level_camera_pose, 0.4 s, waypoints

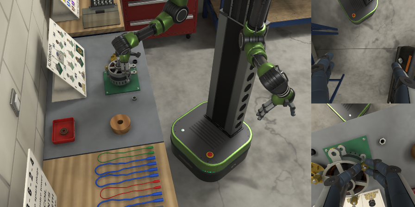R -195 1304 1358, -1 100 -5, -2 -5 -100, 6, tips 0 -11 145, 12 12 146, -12 11 146. L 493 1183 938, 0 100 0, 100 0 6, 126, tips 0 75 145, 12 -74 147, -12 -74 147. Base. Camera 1439, -2 76 65, 100 3 0
R451826589499600495498495400006t500500500i500500500m500500500 L623796485500600500600500506126t500500500i500500500m500500500 B500500500

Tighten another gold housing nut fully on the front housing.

R451826589499600495490495401014t500495500i500504500m500504500
